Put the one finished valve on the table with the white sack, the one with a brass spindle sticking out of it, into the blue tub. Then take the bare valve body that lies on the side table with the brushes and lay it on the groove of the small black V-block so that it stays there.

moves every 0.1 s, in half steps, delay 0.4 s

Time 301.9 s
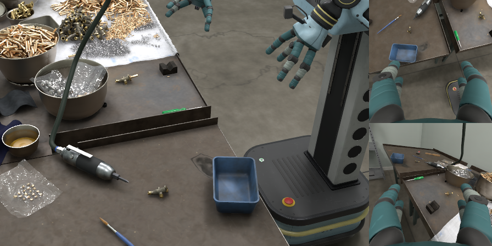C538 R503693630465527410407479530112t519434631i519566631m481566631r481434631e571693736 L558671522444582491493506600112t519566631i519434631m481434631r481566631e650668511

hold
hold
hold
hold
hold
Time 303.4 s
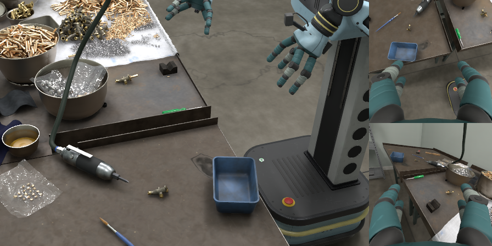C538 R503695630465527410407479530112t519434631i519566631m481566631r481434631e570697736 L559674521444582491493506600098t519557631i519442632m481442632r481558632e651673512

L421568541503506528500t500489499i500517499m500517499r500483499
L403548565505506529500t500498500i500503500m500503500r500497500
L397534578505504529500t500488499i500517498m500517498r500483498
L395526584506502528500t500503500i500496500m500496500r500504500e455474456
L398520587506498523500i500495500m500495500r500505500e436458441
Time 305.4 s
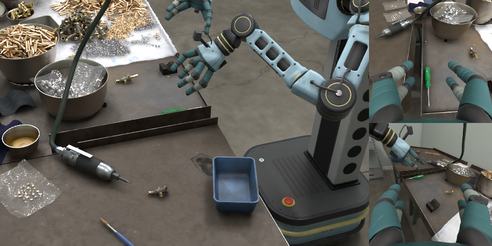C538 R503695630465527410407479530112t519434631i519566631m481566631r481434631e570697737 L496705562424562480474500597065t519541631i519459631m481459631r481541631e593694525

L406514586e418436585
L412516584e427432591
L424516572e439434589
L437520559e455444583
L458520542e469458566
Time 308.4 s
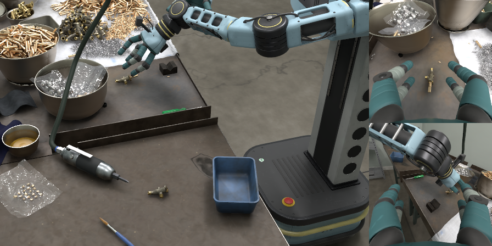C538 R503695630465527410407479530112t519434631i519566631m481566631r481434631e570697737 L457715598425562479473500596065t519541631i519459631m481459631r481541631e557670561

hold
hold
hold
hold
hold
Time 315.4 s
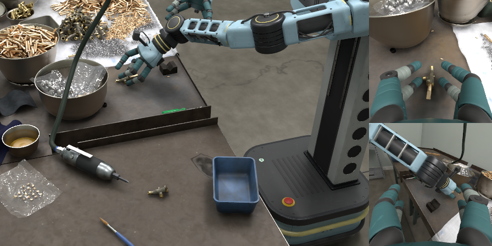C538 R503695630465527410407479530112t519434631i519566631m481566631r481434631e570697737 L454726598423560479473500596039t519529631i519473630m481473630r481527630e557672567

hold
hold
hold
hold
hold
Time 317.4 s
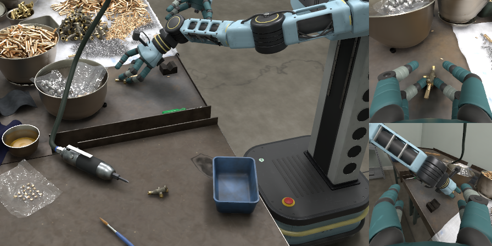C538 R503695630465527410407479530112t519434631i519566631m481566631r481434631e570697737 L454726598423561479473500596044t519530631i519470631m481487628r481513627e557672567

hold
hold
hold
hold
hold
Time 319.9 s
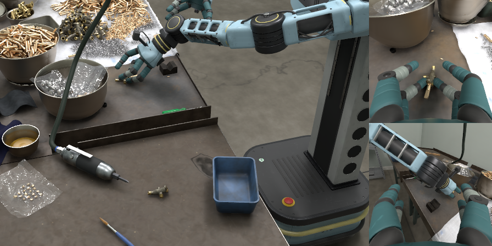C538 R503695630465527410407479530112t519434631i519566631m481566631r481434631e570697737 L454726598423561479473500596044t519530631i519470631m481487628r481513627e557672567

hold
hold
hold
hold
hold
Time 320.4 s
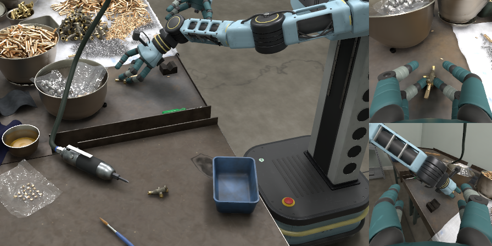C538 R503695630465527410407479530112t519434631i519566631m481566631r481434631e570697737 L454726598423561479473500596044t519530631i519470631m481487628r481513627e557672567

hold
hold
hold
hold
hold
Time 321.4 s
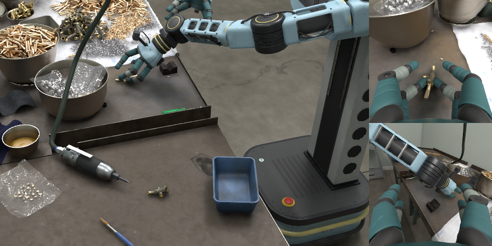C538 R503695630465527410407479530112t519434631i519566631m481566631r481434631e570697737 L454726598423561479473500596044t519530631i519470631m481487628r481513627e557672567

hold
hold
hold
hold
hold
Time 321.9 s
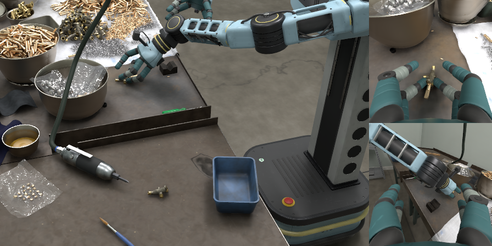C538 R503695630465527410407479530112t519434631i519566631m481566631r481434631e570697737 L454726598423561479473500596044t519530631i519470631m481487628r481513627e557672567

hold
hold
hold
L504486498
L508472495
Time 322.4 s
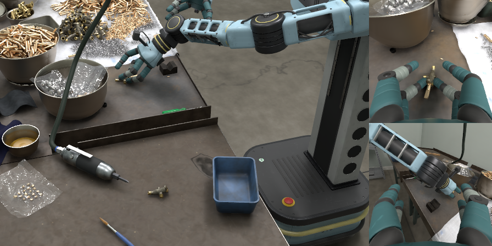C538 R503695630465527410407479530112t519434631i519566631m481566631r481434631e570697737 L454726598423561479473500596044t519530631i519470631m481487628r481513627e557672567

L515452488
L523438479
L542432461
L560432441
L577440421499498497500
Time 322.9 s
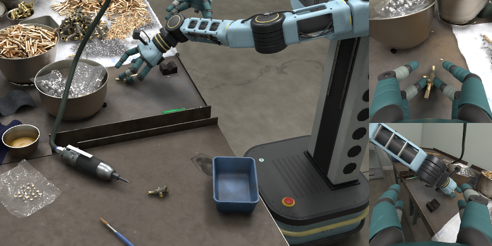C538 R503695630465527410407479530112t519434631i519566631m481566631r481434631e570697737 L454724597423561479473500596044t519530631i519470631m481487628r481513628e557671566

L586450408
L590462401499500494500
L592472395499500494500
L591482392497500493500
L589486389497500493500
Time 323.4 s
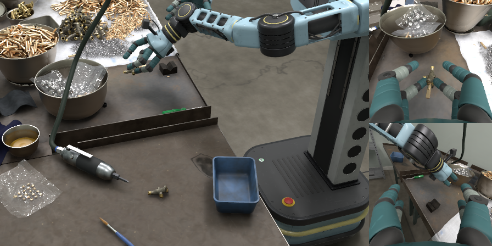C538 R503695630465527410407479530112t519434631i519566631m481566631r481434631e570697737 L463711589423560479474500596044t519530631i519470631m481487628r481513627e560664548

L588492388497500493500
L585494384498502492500e602482421
L584496383497502491500e608482429
L582498381497504491500e618484436
L581500383495506492500e620488447
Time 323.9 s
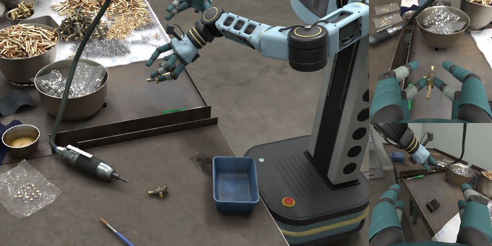C538 R503695630465527410407479530112t519434631i519566631m481566631r481434631e571697737 L482705567425562479474502597044t519530631i519470631m481487628r481513627e575659524

L579502382495506492500
L577504381494508491500
L575504377495508490500
L572504378495508490500
L571504377494508491500
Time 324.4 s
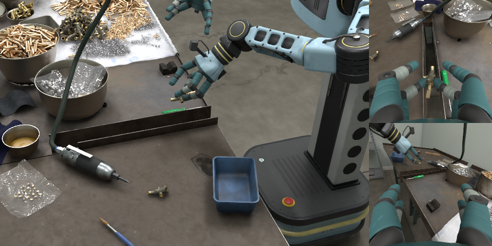C538 R503695630465527410407479530112t519434631i519566631m481566631r481434631e570697737 L499704543428566479477505597044t519530631i519470631m481487628r481513627e599656508

L566506376493508493500
L565506375494508494500
L560506379
L555504383498502496500
L544504395
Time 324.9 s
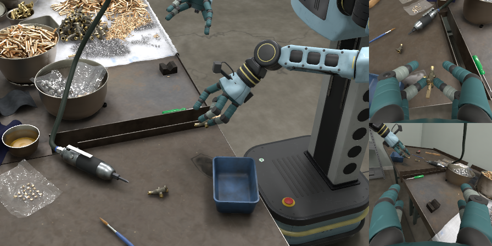C538 R503695630465527410407479530112t519434631i519566631m481566631r481434631e570697737 L513705519430569481483510598044t519530631i519470631m481487628r481513627e625655504

L535502410
L523500432
L514500449
L507500471
hold
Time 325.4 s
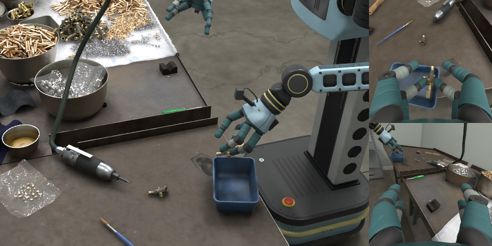C538 R503695630465527410407479530112t519434631i519566631m481566631r481434631e570697737 L526707493432571482488513598044t519530631i519470631m481487628r481513627e640656505

L501498498
hold
hold
L502498501
hold
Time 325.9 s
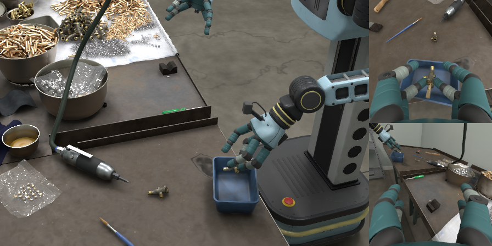C538 R503695630465527410407479530112t519434631i519566631m481566631r481434631e570697736 L530708481432571482487514598044t519530631i519470631m481487628r481513627e641656506

hold
hold
hold
hold
hold
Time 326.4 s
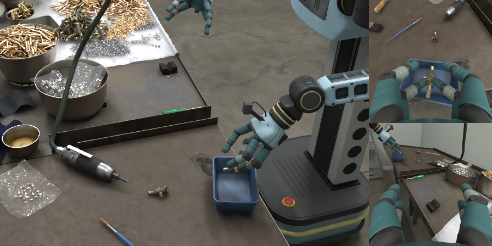C538 R503695630465527410407479530112t519434631i519566631m481566631r481434631e570697736 L530708481433571481487514598044t519530631i519470631m481487628r481513627e641656506

hold
hold
hold
hold
hold
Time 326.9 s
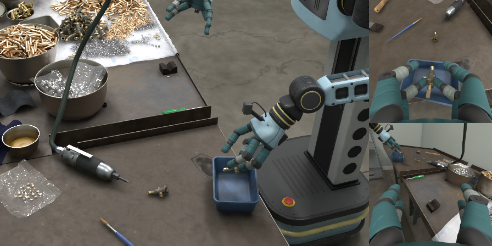C538 R503695630465527410407479530112t519434631i519566631m481566631r481434631e570697736 L530708480433571481487514598044t519530631i519470631m481487628r481513627e641656506

hold
hold
hold
hold
hold
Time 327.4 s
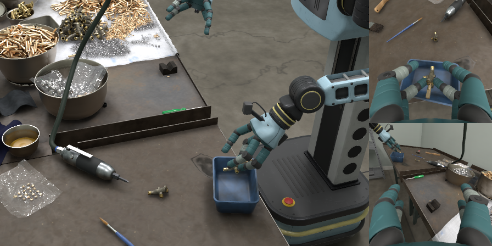C538 R503695630465527410407479530112t519434631i519566631m481566631r481434631e570697737 L530708480433571481487514598044t519530631i519470631m481487628r481513627e641656506

hold
hold
hold
hold
hold
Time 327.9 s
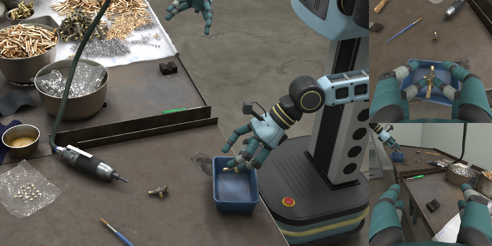C538 R503695630465527410407479530112t519434631i519566631m481566631r481434631e570697736 L530708481433571481487514598044t519530631i519470631m481487628r481513627e641656506

hold
hold
hold
hold
hold
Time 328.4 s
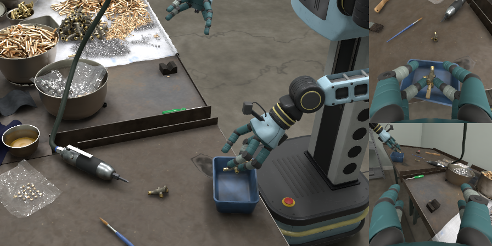C538 R503695630465527410407479530112t519434631i519566631m481566631r481434631e570697736 L530708481433571481487514598044t519530631i519470631m481487628r481513627e641656506

hold
hold
hold
hold
hold
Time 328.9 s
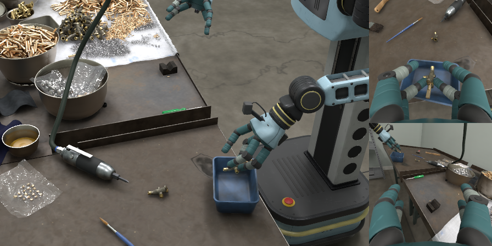C538 R503695630465527410407479530112t519434631i519566631m481566631r481434631e570697736 L530708481433571481487514598044t519530631i519470631m481487628r481513627e641656506

hold
hold
hold
hold
hold
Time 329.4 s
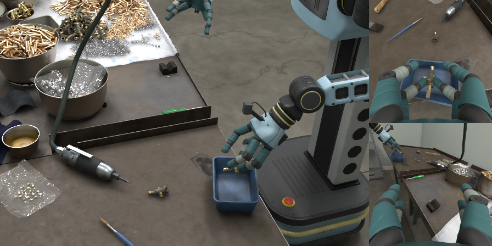C538 R503695630465527410407479530112t519434631i519566631m481566631r481434631e570697736 L530708481433571481487514598044t519530631i519470631m481487628r481513627e641656506

hold
hold
hold
hold
hold
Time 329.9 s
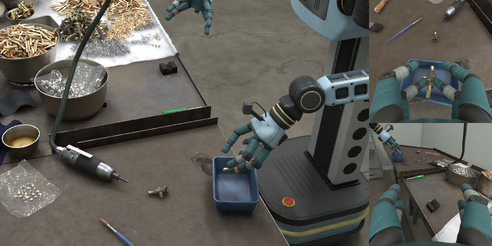C538 R503695630465527410407479530112t519434631i519566631m481566631r481434631e570697736 L530708481433571481487514598044t519530631i519470631m481487628r481513627e641656506

hold
hold
hold
hold
hold
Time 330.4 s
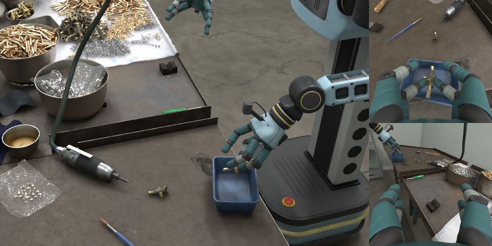C538 R503695630465527410407479530112t519434631i519566631m481566631r481434631e570697736 L530708481433571481487514598044t519530631i519470631m481487628r481513627e641656506

hold
hold
hold
hold
hold
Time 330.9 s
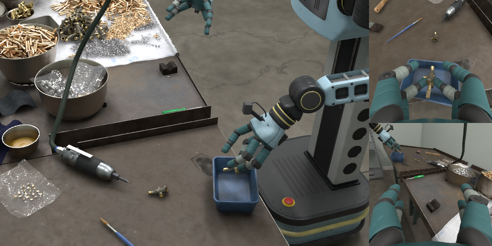C538 R503695630465527410407479530112t519434631i519566631m481566631r481434631e570697737 L530708481433571481487514598044t519530631i519470631m481487628r481513627e641656506

hold
hold
hold
hold
hold
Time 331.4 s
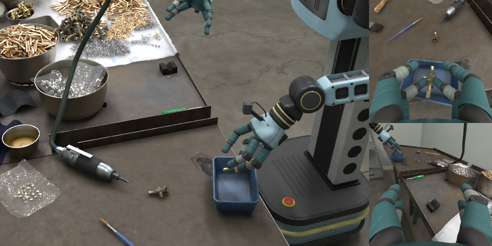C538 R503695630465527410407479530112t519434631i519566631m481566631r481434631e570697736 L530708481433571481487514598044t519530631i519470631m481487628r481513627e641656506

hold
hold
hold
hold
hold
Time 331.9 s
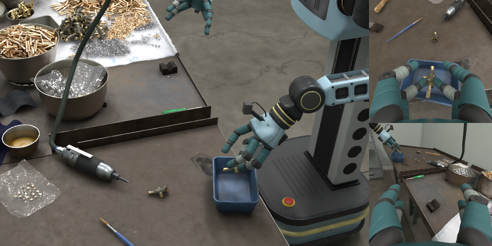C538 R503695630465527410407479530112t519434631i519566631m481566631r481434631e570697736 L530708481433571481487514598044t519530631i519470631m481487628r481513627e641656506

hold
hold
hold
hold
hold
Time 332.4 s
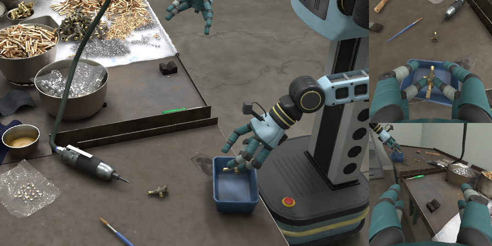C538 R503695630465527410407479530112t519434631i519566631m481566631r481434631e570697736 L530708481433571481487514598044t519530631i519470631m481487628r481513627e641656506

hold
hold
hold
hold
hold
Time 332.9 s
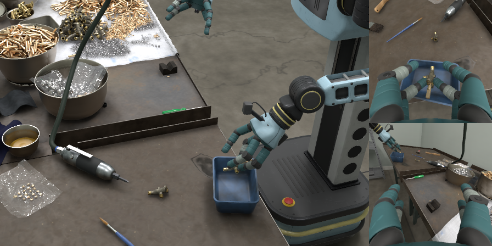C538 R503695630465527410407479530112t519434631i519566631m481566631r481434631e570697737 L530708481433571481487514598044t519530631i519470631m481487628r481513627e641656506

hold
hold
hold
hold
hold
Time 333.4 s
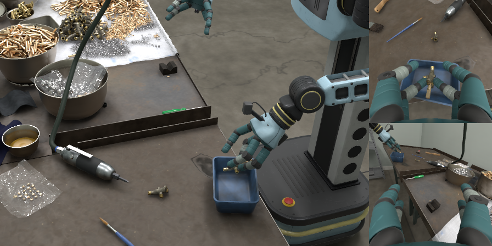C538 R503695630465527410407479530112t519434631i519566631m481566631r481434631e570697736 L530708481433571481487514598044t519530631i519470631m481487628r481513627e641656506

hold
hold
hold
hold
L500514500
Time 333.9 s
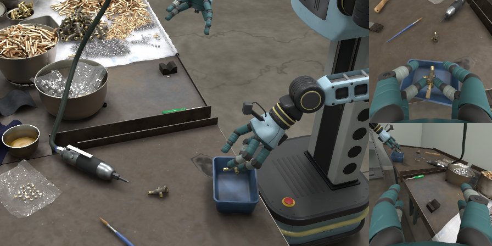C538 R503695630465527410407479530112t519434631i519566631m481566631r481434631e570697736 L530708481433571481487514598044t519530631i519470631m481487628r481513627e641656506

L498530499500498500500
L498548499502496501500
L498556499
L500554500
L500548500500498500500
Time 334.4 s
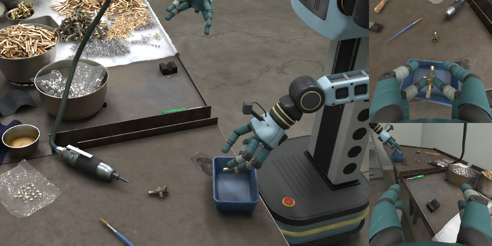C538 R503695630465527410407479530112t519434631i519566631m481566631r481434631e570697736 L530708480433571481487514598044t519530631i519470631m481487628r481513627e641656506

L502534501
L501526503
hold
hold
L502500501
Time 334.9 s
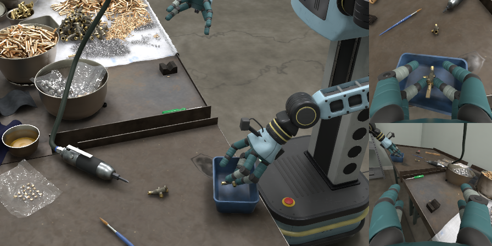C538 R503695630465527410407479530112t519434631i519566631m481566631r481434631e570697737 L529718480433571481486513598044t519530631i519470631m481487628r481513627e638657505

hold
hold
hold
hold
L501498506
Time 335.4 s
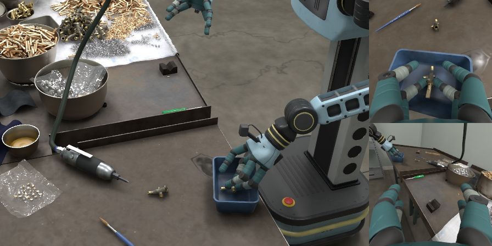C538 R503695630465527410407479530112t519434631i519566631m481566631r481434631e570697737 L529723480433571480485513598044t519530631i519470631m481487628r481513627e637657505

hold
hold
hold
hold
hold
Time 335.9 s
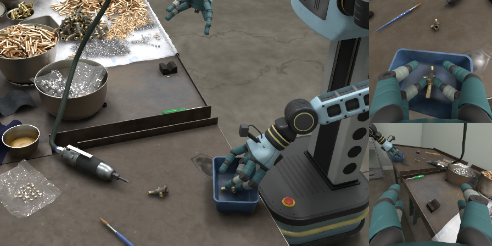C538 R503695630465527410407479530112t519434631i519566631m481566631r481434631e570697737 L529723480433571480485513598044t519530631i519470631m481487628r481513627e637658505

hold
hold
hold
hold
hold
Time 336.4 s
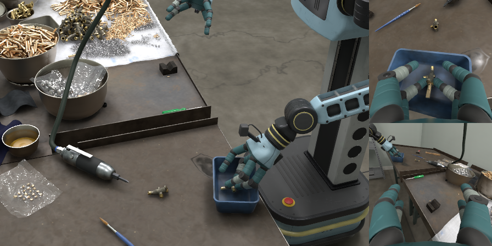C538 R503695630465527410407479530112t519434631i519566631m481566631r481434631e570697737 L529723480433571480485513598044t519530631i519470631m481487628r481513628e637658505

hold
hold
hold
hold
hold
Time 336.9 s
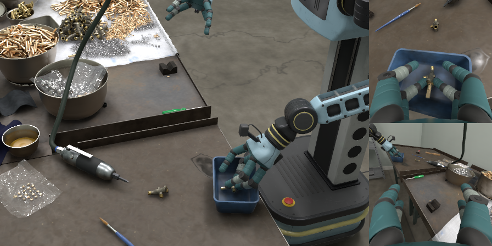C538 R503695630465527410407479530112t519434631i519566631m481566631r481434631e570697737 L529723480433571480485513598044t519530631i519470631m481487628r481513628e637658505

hold
hold
hold
hold
hold
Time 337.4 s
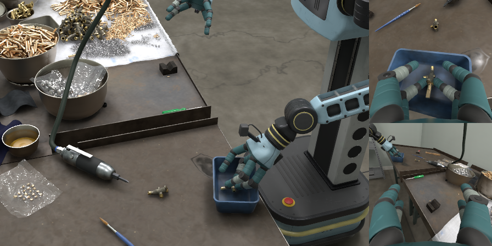C538 R503695630465527410407479530112t519434631i519566631m481566631r481434631e570697737 L529723480433571480485513598044t519530631i519470631m481487628r481513627e637658505

hold
hold
hold
hold
hold
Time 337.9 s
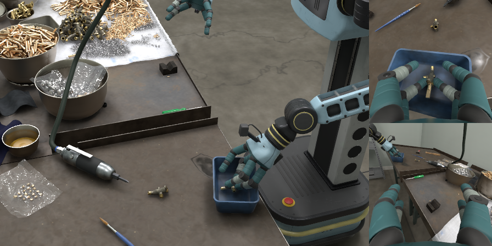C538 R503695630465527410407479530112t519434631i519566631m481566631r481434631e570697737 L529723480433571480485513598044t519530631i519470631m481487628r481513627e637658505

hold
hold
hold
hold
hold
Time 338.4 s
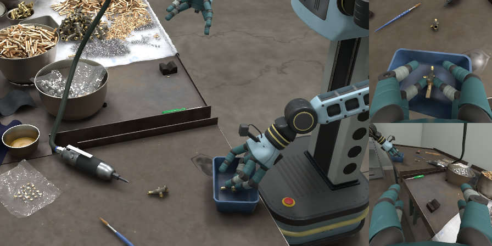C538 R503695630465527410407479530112t519434631i519566631m481566631r481434631e570697737 L529723480433571480485513598044t519530631i519470631m481487628r481513628e637658505

hold
hold
hold
hold
hold
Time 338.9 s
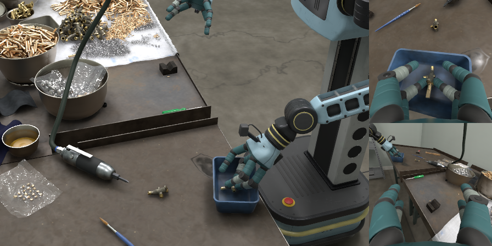C538 R503695630465527410407479530112t519434631i519566631m481566631r481434631e570697737 L529723480433571480485513598044t519530631i519470631m481487628r481513628e637658505

hold
hold
hold
hold
hold
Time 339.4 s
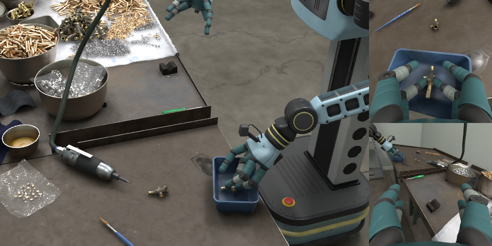C538 R503695630465527410407479530112t519434631i519566631m481566631r481434631e570697737 L529723480433571480485513598044t519530631i519470631m481487628r481513628e637658505

hold
hold
hold
hold
hold
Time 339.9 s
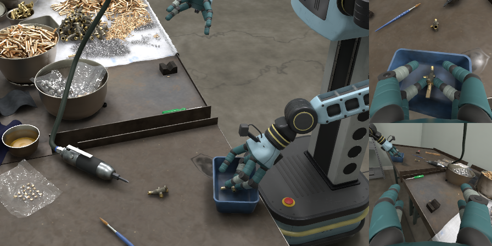C538 R503695630465527410407479530112t519434631i519566631m481566631r481434631e570697737 L529723480433571480485513598044t519530631i519470631m481487628r481513627e637658505

hold
hold
hold
hold
hold
